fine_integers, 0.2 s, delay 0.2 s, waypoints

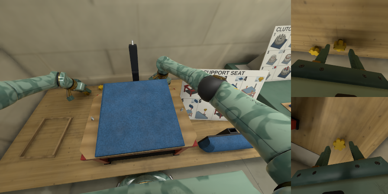R 650 -167 44, 0 -1 -100, 78 63 0, 56. L 693 369 42, 43 -9 -90, 20 98 0, 56. Base. Camera 176 -8 566, 62 -7 -78, -11 -99 0
65022,-16668,4395,13575,28276,-112,5576,69303,36897,4212,2752,26782,-604,5624,0,0,0

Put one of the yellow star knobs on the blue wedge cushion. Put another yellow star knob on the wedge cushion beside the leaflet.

64823,-16647,2595,13557,28237,-81,5576,69303,36897,2612,2838,26735,-553,5624,19,-34,0
